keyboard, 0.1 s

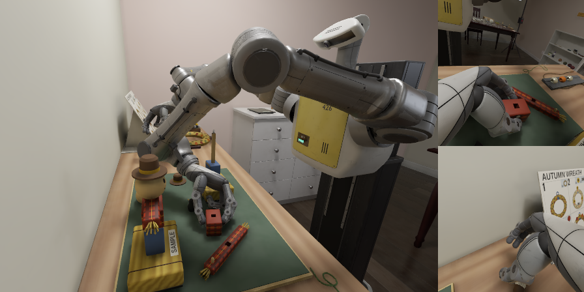R -262 218 818, -27 86 -44, -85 0 52, 50, tips 13 18 134, 26 84 136, 7 83 136, -11 43 71. L -1 318 416, 8 64 -76, -99 -1 -11, 34, tips 14 -23 134, 26 -73 136, 7 -74 135, -11 -43 71. Base. Camera 1156, 1 31 95, 100 -3 0

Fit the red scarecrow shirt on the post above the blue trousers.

L> r5 x17 thumb 0 -7 -2 index -1 3 -1 middle 0 3 -2 ring 0 -1 -3
